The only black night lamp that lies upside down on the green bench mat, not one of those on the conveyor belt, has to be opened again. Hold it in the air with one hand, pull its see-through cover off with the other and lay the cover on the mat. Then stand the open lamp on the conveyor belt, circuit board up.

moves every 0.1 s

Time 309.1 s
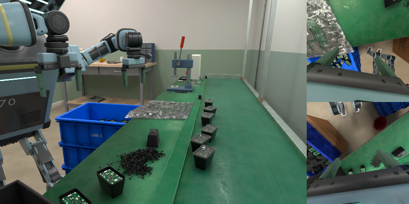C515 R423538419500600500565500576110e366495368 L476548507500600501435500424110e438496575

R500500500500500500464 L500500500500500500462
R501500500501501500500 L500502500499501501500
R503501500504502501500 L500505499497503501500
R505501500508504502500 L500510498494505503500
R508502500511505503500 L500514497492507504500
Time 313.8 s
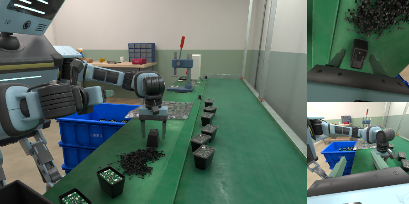C515 R456538415518515597597482485074e370541364 L499593446500600500401500514072e472545518

L500500500500500500460
L500500500500500500462
hold
hold
hold
L500497500
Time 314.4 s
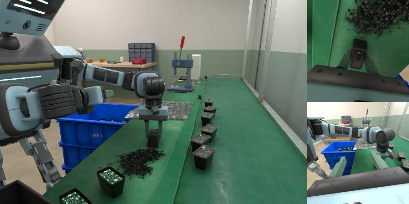C515 R456538415518515597597482485074e370541364 L499593446500600500401500514040e472545518

R501500500 L500491500
R501500500501501501500 L500481500499500500500
R502499501502501501500 L499472500498500500500
R502499501502501500500 L496468499496501501500
R503499501503501500500 L494470497492501502500e501490510
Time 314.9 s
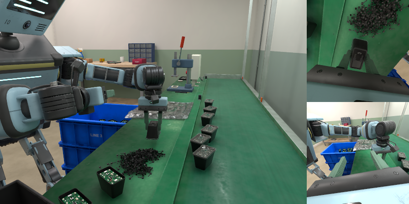C515 R457538415519513597597483484074e370542365 L499582446500600497401501515040e473541519

R504499501503501501500 L492476495488501503500e500493515
R505498501504501501500 L490480494485502503500e498498519
R505497501504501501500 L488483493483502504500e496502523
R506498502505502501500 L488483493482502504500
R506498502506502501500 L488482494482502504500
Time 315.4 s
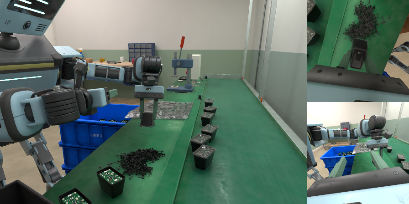C515 R459536416521506598597486480074e371543367 L493570443493595469402499518040e472540529

R506497501506502501500 L488481494482502504500
R507497501505502501500 L488482494482502504500
R507497502505502502500 L488482493482503504500
R507497502506502502500 L488481494482503504500
R507498501506502501500 L488481494483502504500
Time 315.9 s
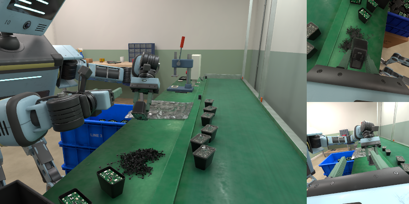C515 R463535416524496597597491475074e373545370 L486560439485578439403498523040e468542540

R506498502506502501500 L488481495483502504500
R506497502506502501500 L488480495482502504500
R506497501505501501500 L489480495482502504500
R505498501504501501500 L489480495482502504500
R505499501504501501500 L488480495482502504500e493501513
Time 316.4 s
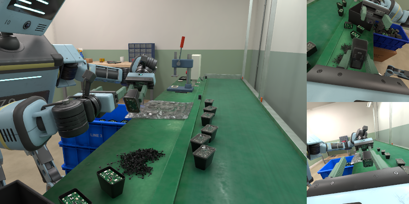C515 R466534417527487595596496472074e375547373 L480549436477552418404499526040e464544549

R504499501504501501500 L488480496482502504500
R503498501503501500500 L489480497483502503500
R503499500502501500500 L490481497484502503500
R502499500501501501500 L491484497487502503500
R501499500501501501500 L494490498491501502500
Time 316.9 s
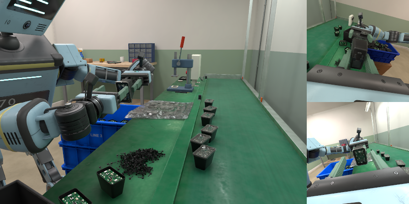C515 R468533418529482594595499470074e375548375 L474539434472524407404501529040e461547554

R501500500 L497494499494501501500
hold
hold
hold
R501499504 L499499500
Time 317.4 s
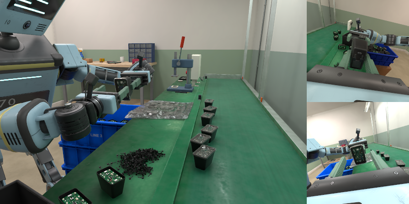C515 R468533418530482594595499470074e375548375 L473537434471519406405502530040e460549554

R503499509501500499500
R504499515 L500500500
R506499518501500499500
R506499519501500499500
R506499519501500499500
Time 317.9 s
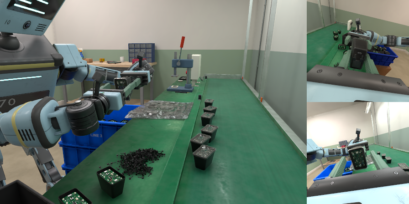C515 R471532426529479593595498470074e378549379 L473537434471519406405502530040e460548554

R504498513
R502499507
R501499503
hold
hold
hold
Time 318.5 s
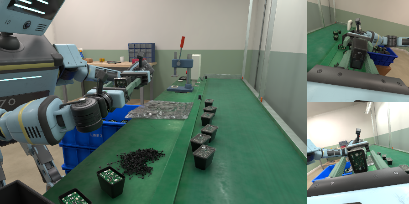C515 R472532430529479593595497470074e379548381 L473537434471519406405502530040e460548554

R499500500
R499499500499500500500
R499499500
R499499500
hold
